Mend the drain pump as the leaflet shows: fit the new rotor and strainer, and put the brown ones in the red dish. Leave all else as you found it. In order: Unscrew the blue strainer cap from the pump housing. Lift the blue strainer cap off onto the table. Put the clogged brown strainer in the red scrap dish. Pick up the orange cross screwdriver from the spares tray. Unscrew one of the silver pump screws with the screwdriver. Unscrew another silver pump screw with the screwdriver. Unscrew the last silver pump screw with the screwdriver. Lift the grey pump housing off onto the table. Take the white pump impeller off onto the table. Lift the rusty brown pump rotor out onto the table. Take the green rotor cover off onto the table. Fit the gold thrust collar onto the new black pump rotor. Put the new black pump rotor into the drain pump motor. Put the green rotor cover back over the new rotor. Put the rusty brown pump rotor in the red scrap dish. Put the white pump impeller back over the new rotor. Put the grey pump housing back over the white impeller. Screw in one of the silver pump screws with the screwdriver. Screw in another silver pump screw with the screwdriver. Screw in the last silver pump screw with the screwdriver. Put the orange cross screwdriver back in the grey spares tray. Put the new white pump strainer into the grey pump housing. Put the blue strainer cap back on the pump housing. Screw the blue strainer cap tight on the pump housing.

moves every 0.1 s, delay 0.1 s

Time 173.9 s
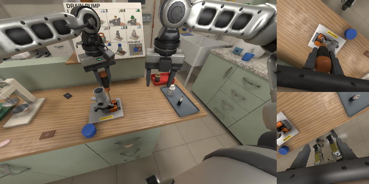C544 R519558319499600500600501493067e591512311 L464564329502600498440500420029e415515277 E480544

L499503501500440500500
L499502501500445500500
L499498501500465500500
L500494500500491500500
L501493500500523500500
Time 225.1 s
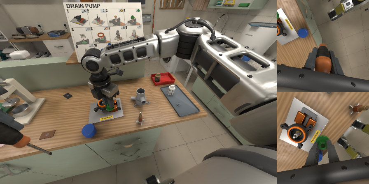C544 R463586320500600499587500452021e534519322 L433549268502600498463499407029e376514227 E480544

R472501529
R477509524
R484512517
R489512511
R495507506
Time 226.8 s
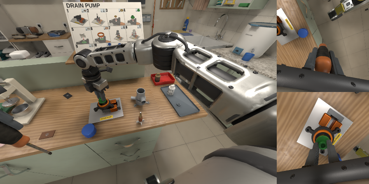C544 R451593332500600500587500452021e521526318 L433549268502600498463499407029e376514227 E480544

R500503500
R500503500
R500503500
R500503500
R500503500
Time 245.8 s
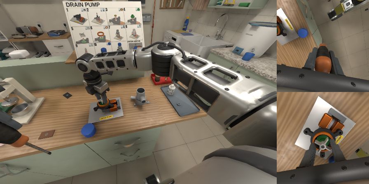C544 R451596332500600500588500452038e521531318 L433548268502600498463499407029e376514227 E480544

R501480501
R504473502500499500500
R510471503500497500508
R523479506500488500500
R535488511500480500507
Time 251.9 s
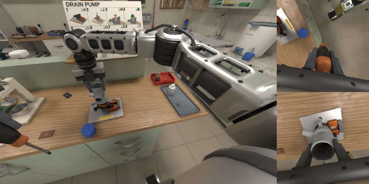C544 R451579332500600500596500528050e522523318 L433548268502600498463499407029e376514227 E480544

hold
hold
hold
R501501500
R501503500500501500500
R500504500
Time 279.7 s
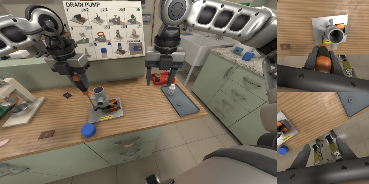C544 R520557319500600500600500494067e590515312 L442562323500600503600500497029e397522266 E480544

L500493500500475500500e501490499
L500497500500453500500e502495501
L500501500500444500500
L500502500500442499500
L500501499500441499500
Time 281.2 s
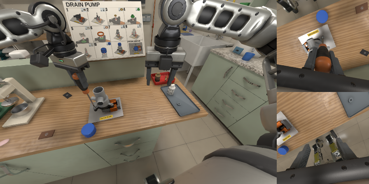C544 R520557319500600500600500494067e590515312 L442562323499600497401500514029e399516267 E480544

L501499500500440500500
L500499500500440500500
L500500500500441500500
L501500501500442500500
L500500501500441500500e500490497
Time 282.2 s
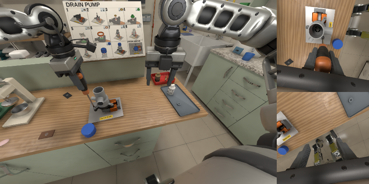C544 R519557319500600500600500494067e590515312 L443563323503600500510500400029e398512265 E480544

L500503500500546500500
L500502499500556500500
L500502499500558500500
L500502500500559500500
L499502500500559500500
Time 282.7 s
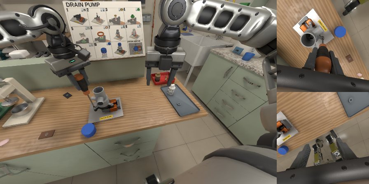C544 R519557319500600500600500494067e590515312 L443563323502600497426499433029e399515266 E480544

L499502500501559500500
L499502500501558500500
L499502500501558500500
L499502501501559500500
L499502501501559500500
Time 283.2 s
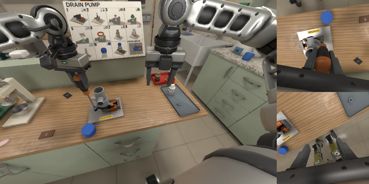C544 R519557319500600500600500494067e590515312 L442563322498600497411500545029e399517267 E480544

L499502501501559500500e499502500
L499502501501559500500
L499502501500554500500
L500502501500534499500
L500502501
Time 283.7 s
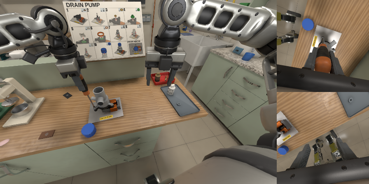C544 R519557319500600500600500494067e590515312 L442563322497600499472500596029e399519267 E480544

hold
hold
L500502501501520500500
L500502501501539500500
L500502501500545499500
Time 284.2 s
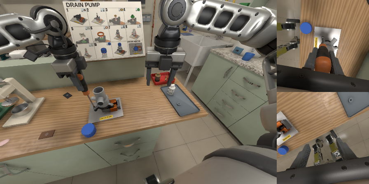C544 R519557319500600500600500494067e590515312 L442563323497600500501500600029e399519267 E480544

L500502501500545499500
L501502501500546500500
L501502501500544500500
L501502501500528499500
L500502500500512499500
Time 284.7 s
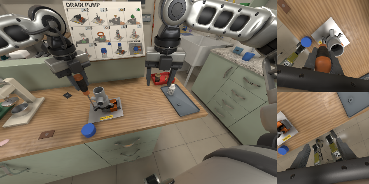C544 R519557319500600500600500494067e590515312 L442563323498600502566500575029e398521267 E480544

hold
hold
L501501500500501500500
L501500500500492500500
L501499500500485500500
L500497500500488499500
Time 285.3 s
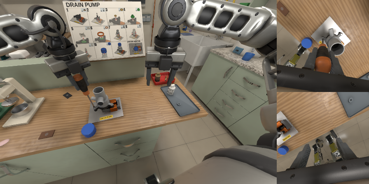C544 R520557319500600500600500494067e590515312 L442563323497600502559500581029e398521267 E480544

L500495500
L501495500
L500495500
hold
hold
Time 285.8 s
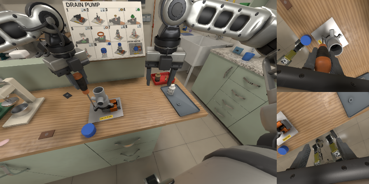C544 R519557319500600500600500494067e590515312 L442561323498600502555499583029e398520267 E480544

L500500500500499501500
hold
L500500500500500500500
L500499500500497500500
L499493501500477500500e502492500
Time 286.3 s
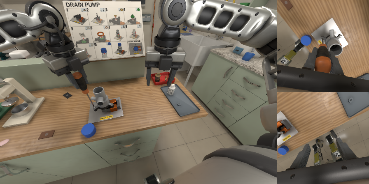C544 R519557319500600500600500494067e590515312 L442561323498600502554500584029e398519267 E480544

L498488502500456500500e503489500
L497486504500448500500e505488501
L496487507500446500500
L496488510501446500500
L497490511501446500500
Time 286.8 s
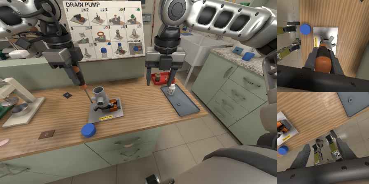C544 R520557319500600500600500494067e590515312 L440555325497600499473500596029e402514268 E480544

L497493513500445500500
L498497515500446500500
L499500516500446500500
L501500517501446500500
L504500517501446500500
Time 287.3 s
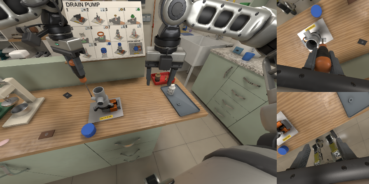C544 R519557319500600500600500494067e590515312 L439553333499600497404500526029e408512272 E480544

L507499516500445500500
L509499515500445500500
L510500513500446500500
L510503511500446500500
L510505510500446500500
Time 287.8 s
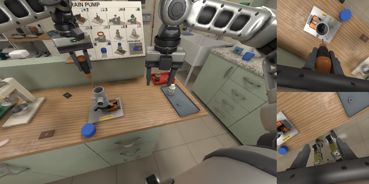C544 R519557319500600500600500494067e590515312 L444553342502600498436500424029e417511277 E480544

L509508508500445500500
L508509506500445500500
L506510504500446500500
L503510502500450500500
L501506501500468500500
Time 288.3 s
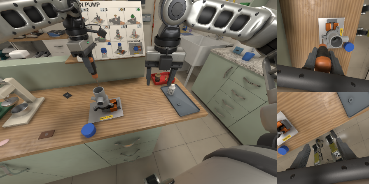C544 R519557319500600500600500494067e590515312 L448557345503600500522500402029e419512278 E480544

hold
L500500500500498500500
hold
hold
L500504499
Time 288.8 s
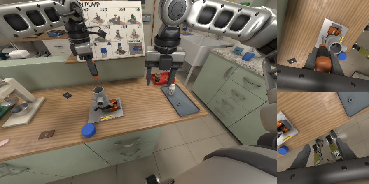C544 R519557319500600500600500494067e590515312 L448558345503600501540500408029e419512278 E480544

L500507499
L500508500
L501506500
L501505500
L500504500500504499500
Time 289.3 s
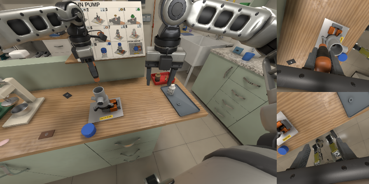C544 R520557319500600500600500494067e590515312 L448562345503600501540500408029e418514278 E480544

L500503499500525499500
L500502499500547500500
L501502499500557500500
L500502499500559500500
L500502499500560500500
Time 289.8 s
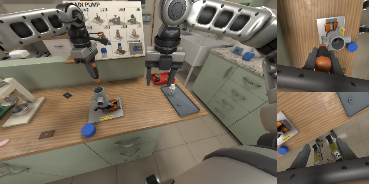C544 R519557319500600500600500494067e590515312 L448562345503600499472500404029e419515279 E480544

L500502500500560500500
L500502500500560501500
L500502500500560501500
L499502500500560500500
L499502500500559500500
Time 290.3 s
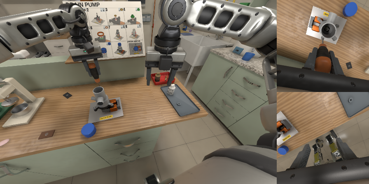C544 R519557319500600500600500494067e590515312 L448562344500600497401499483029e420516280 E480544

L499502500500559500500
L499502500500560500500
L499502501500560500500
L499502501500560500500
L499502501500560500500
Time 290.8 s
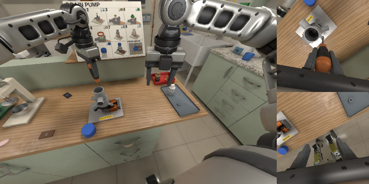C544 R519557319500600500600500494067e590515312 L448562344497600498442500581029e420517280 E480544

L499502501500560500500
L500502501500559500500
L500502501500559500500
L500502501500560500500
L500502501500560500500
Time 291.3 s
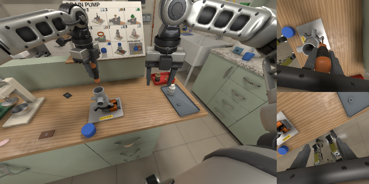C544 R519557319500600500600500494067e590515312 L447563344497600502547500588029e417518279 E480544

L500502501500560500500
L501501501499556500500
L501497501499535500500
L500493500500508500500
L500493499500477499500
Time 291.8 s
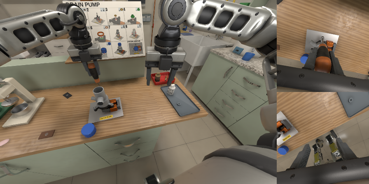C544 R520557319500600500600500494067e590515312 L448561345499600503597500523029e417518279 E480544

L499497499500453500500
L499500500500443500500e503494500
L500502500500441500500
L501501499500441500500
L501500499500442500500
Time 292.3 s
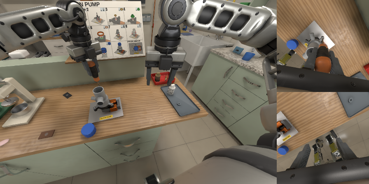C544 R520557319500600500600500494067e590515312 L447561344497600501532500595029e419516279 E480544

L500500499501441500500
L500500499500441500500
L500500500500441500500
L501499500500441500500
L501499500500441500500
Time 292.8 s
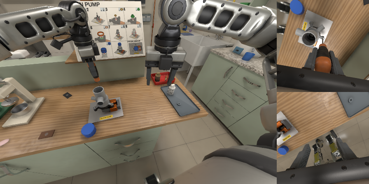C544 R519557319500600500600500494067e590515312 L448561344498600498429500571029e420515280 E480544

L501500500500441500500
L501500500500441500500
L500500500500441500500
L500500500500441500500
L501499501500441500500
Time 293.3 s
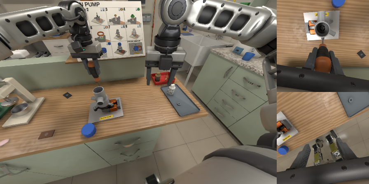C544 R519557319500600500600500494067e590515312 L448561344501600497402500478029e420515280 E480544

L501499501500441501500
L500500500500441500500
L500500500500441500500
L499500501500441500500
L500500501500441500500
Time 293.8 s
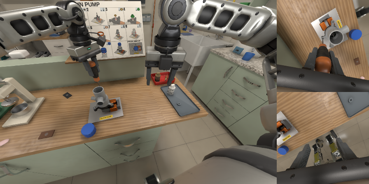C544 R520557319500600500600500494067e590515312 L448561345503600499477500403029e419514279 E480544

L500500500500445500500
L500503500500466500500
L500507500500492500500
L500505500500523500500
L500502500499547500500
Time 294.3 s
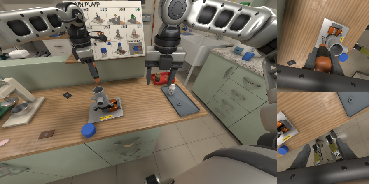C544 R519557319500600500600500494067e590515312 L448562345503600501533500406029e418514278 E480544

L500502500499557500500
L500502499500559500500
L500502499500560500500
L500502499500560500500
L500502499500560500500
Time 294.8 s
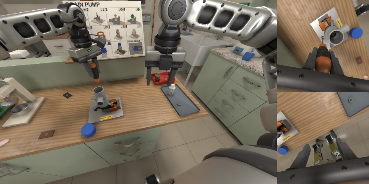C544 R519557319500600500600500494067e590515312 L448562344502600497425500433029e420516280 E480544

L499502499500560500500
L499502500500560500500
L499502500500560500500
L499502500500560500500
L499502500500559500500
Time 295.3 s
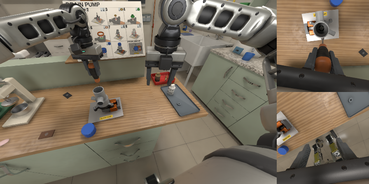C544 R519557319500600500600500494067e590515312 L448562344499600497404500528029e420517280 E480544

L499502501500559500500
L499502501500560500500
L500502501500560500500
L500502501500560500500
L500502501500560500500
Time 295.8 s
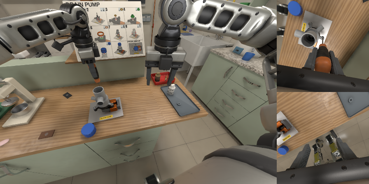C544 R519557319500600500600500494067e590515312 L447562344496600500483500598029e419517280 E480544

L500502501500560499500
L500502501500560499500
L500502501500560500500
L501502501500560500500
L501502501500555500500
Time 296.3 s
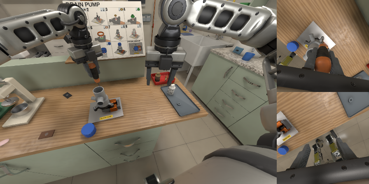C544 R519557319500600500600500494067e590515312 L447563345498600503581500558029e417518279 E480544

L500502501500535500500
L500502500
hold
hold
L500497500
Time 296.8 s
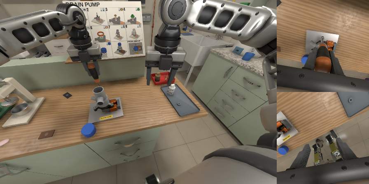C544 R519557319500600500600500494067e590515312 L447563345499600504598500520029e416519279 E480544

L500493500499497499500
L500493500500476500500
L500498500500453500500e502493499
L500501499500443500500
L499501499500441500500
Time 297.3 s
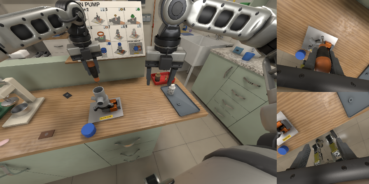C544 R519557319500600500600500494067e590515312 L447561345498600503570500571029e418516279 E480544

L500501499500441500500
L500500499500441500500
L501500499500441500500
L501500500500441500500
L500500500500441500500
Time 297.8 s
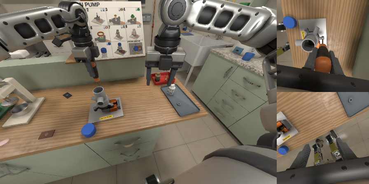C544 R519557319500600500600500494067e590515312 L448561344497600499467500594029e420516280 E480544

L500500500501441500500
L501500500501441500500
L501499500500441500500
L501499500500441500500
L501500500500441500500
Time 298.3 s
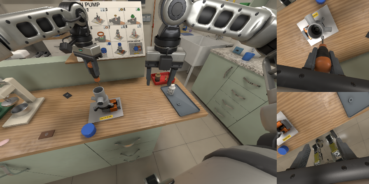C544 R520557319500600500600500494067e590515312 L448561344499600497403500523029e421515280 E480544

L500500500500441500500
L500500501500441500500
L500499501500441500500
L500499500500441500500
L500500500500441500500
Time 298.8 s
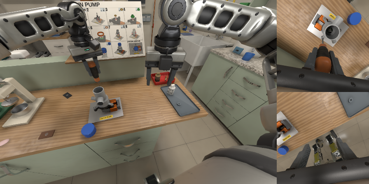C544 R520557319500600500600500494067e590515312 L448561344502600498437500422029e420514279 E480544

L500500501500441500500
L500500501500441500500
L500501500500445500500
L500504500500466500500
L500506500500492499500
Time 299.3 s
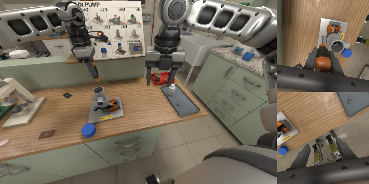C544 R519557319500600500600500494067e590515312 L448562345503600501536500407029e418513278 E480544

L500505500500523500500
L500503500500547500500
L500502500499557500500
L500502499500559500500
L500502499500560500500
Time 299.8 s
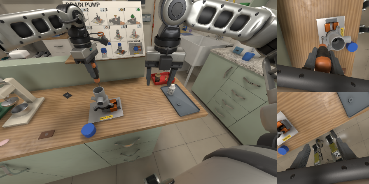C544 R520557319500600500600500494067e590515312 L448563345503600498472499404029e419515279 E480544

L500502499500560500500
L500502499500560500500
L500502499500560500500
L499502500500560500500
L499502500500560500500
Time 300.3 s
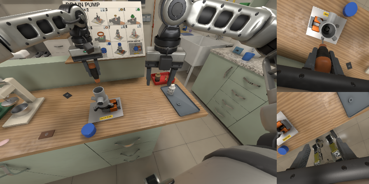C544 R519557319500600500600500494067e590515312 L448563344500600497401500483029e420516280 E480544

L499502500500560500500
L499502500500560500500
L499502500500560500500
L499502501500560500500
L500502501500560500500
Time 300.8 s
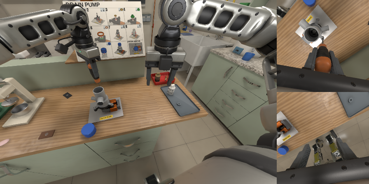C544 R519557319500600500600500494067e590515312 L447563344497600499442499581029e419517280 E480544

L500502501500560500500
L500502501500560500500
L500502501500559499500
L500502501499559499500
L500502501499560500500
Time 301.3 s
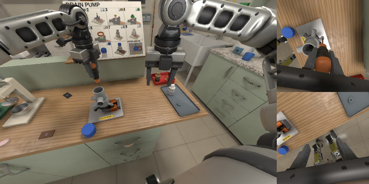C544 R519557319500600500600500494067e590515312 L447563344497600502547499588029e418518279 E480544

L501502501500560500500
L501501500500556500500
L500497500500535500500
L500493500499509499500
L500493500499477499500
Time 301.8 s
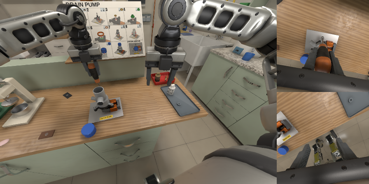C544 R520557319500600500600500494067e590515312 L447562345500600503597499522029e417518279 E480544

L500498500500453500500
L499501499500443501500e503494501
L500502499500441500500
L501501499501441500500
L500500499500441500500
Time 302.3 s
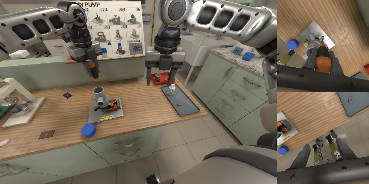C544 R519557319500600500600500494067e590515312 L447562344498600502543499590029e418516279 E480544

L500499499500441500500
L500500500500441500500
L501500500500441500500
L501500500500441500500
L501500500500441500500
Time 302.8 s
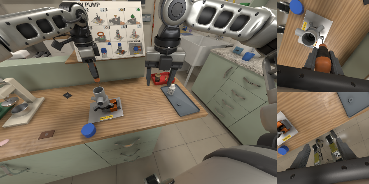C544 R520557319500600500600500494067e590515312 L448562344497600498438500578029e420516280 E480544

L501499499500441500500
L501499500500441500500
L500500500500441500500
L500500500500441500500
L500500501500441500500
